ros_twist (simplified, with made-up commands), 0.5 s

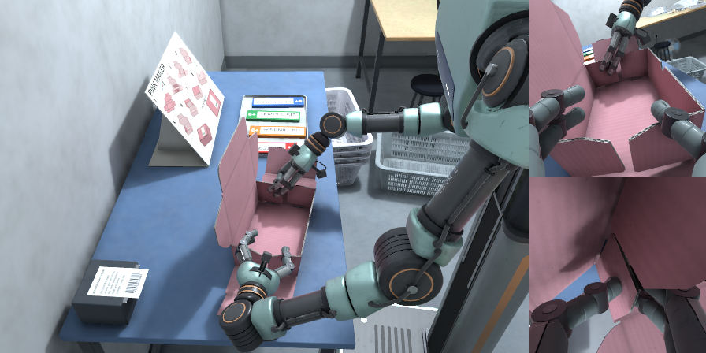R 457 -117 54, 62 44 -65, -29 90 32, 0, tips 0 -4 141, 12 9 147, -12 8 146. L 435 123 98, -4 -99 -16, -95 9 -31, 62, tips 0 40 145, 12 -38 147, -12 -39 147. Base. Camera 312 783 877, 14 -75 -65, -99 -17 -2

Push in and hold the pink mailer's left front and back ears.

right_twist: {linear: {x: 0.000, y: 0.000, z: 0.000}, angular: {x: 0.00, y: 0.00, z: 0.00}}
right_gripper: {position: 0.000}
right_thumb: {thumb_x: 0.000, thumb_y: -0.002, thumb_z: 0.002}
right_index: {index_x: 0.000, index_y: -0.002, index_z: -0.002}
right_middle: {middle_x: 0.000, middle_y: 0.000, middle_z: 0.000}
left_twist: {linear: {x: 0.010, y: -0.002, z: -0.033}, angular: {x: 0.04, y: 0.43, z: 0.01}}
left_gripper: {position: 0.061}
left_thumb: {thumb_x: 0.000, thumb_y: 0.000, thumb_z: 0.000}
left_index: {index_x: 0.000, index_y: 0.000, index_z: 0.000}
left_middle: {middle_x: 0.000, middle_y: 0.000, middle_z: 0.000}
cmd_vel: {linear: {x: 0.000, y: 0.000}, angular: {z: 0.000}}
